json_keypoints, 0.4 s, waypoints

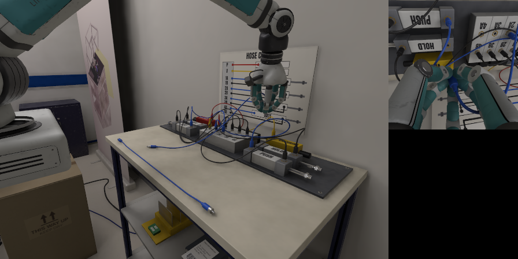R 730 -170 185, 21 15 -97, 78 57 26, 7, tips 0 -15 144, 11 -4 146, 6 8 144, -6 7 144, -12 -4 146. Base. Camera 130 -552 324, 59 75 -30, 79 -62 -1
{"arm": {"points": [705.7, -188.7, 300.9, 720.0, -177.8, 181.5, 741.0, -162.3, 188.4], "thumb": [0.0, -15.0, 143.7], "index": [10.5, -3.6, 146.4], "middle": [5.9, 7.6, 143.8], "ring": [-6.5, 7.4, 144.3], "little": [-11.7, -3.7, 145.5]}, "base": [0.0, 0.0, 0.000]}

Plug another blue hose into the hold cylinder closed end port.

{"arm": {"points": [727.3, -180.4, 251.5, 745.2, -169.7, 132.2, 770.9, -153.4, 141.8], "thumb": [0.0, 2.9, 131.7], "index": [-22.0, 7.4, 119.4], "middle": [-10.6, -14.9, 121.8], "ring": [11.5, -16.1, 121.3], "little": [18.8, 6.3, 120.5]}, "base": [0.1, 0.0, 0.000]}
